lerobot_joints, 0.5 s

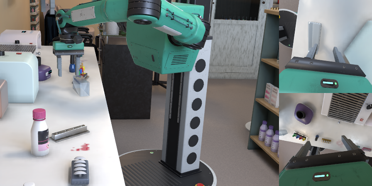R joints 147 59 -122 110 -58 98 -134, 472 -335 1059, 0 0 -100, 0 -100 0, 110. L joints 109 26 -107 106 104 -78 -24, 531 61 858, 0 1 -100, 98 -17 0, 56. Torso joints 466. Base. Camera 1091 1422 1218, -53 -80 -28, -84 54 5
{"right_j1.pos": 147.1, "right_j2.pos": 58.6, "right_j3.pos": -122.5, "right_j4.pos": 110.2, "right_j5.pos": -58.4, "right_j6.pos": 98.1, "right_j7.pos": -134.4, "right_grip.pos": 100, "left_j1.pos": 109.2, "left_j2.pos": 25.8, "left_j3.pos": -106.8, "left_j4.pos": 105.8, "left_j5.pos": 104.3, "left_j6.pos": -78.3, "left_j7.pos": -24.0, "left_grip.pos": 51, "t1.pos": 465.7, "forward.pos": 0.0, "left.pos": 0.0, "turn_left.pos": 0.0}

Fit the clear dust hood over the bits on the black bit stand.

{"right_j1.pos": 147.0, "right_j2.pos": 58.6, "right_j3.pos": -122.5, "right_j4.pos": 110.2, "right_j5.pos": -58.5, "right_j6.pos": 98.0, "right_j7.pos": -134.4, "right_grip.pos": 100, "left_j1.pos": 110.9, "left_j2.pos": 29.9, "left_j3.pos": -107.4, "left_j4.pos": 114.9, "left_j5.pos": 103.3, "left_j6.pos": -77.0, "left_j7.pos": -19.3, "left_grip.pos": 51, "t1.pos": 466.2, "forward.pos": 0.1, "left.pos": 0.0, "turn_left.pos": 0.0}
